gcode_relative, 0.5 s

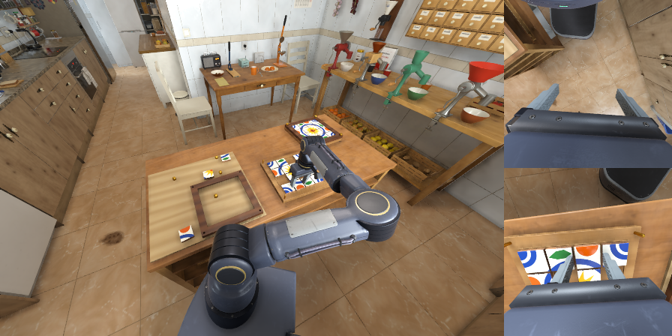R -133 -598 47, 2 1 -100, 83 55 3, 56. L 404 184 324, 0 0 -100, 0 100 0, 110. Base. Head -79 47. Camera -15 -79 667, 13 -67 -73, -98 -20 0

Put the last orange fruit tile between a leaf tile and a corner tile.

T1 G91 G1 X87.9 Y36.0 Z36.1 A-0.1 B0.0 C0.5 S55.8
T2 G91 G1 X0.0 Y0.4 Z0.0
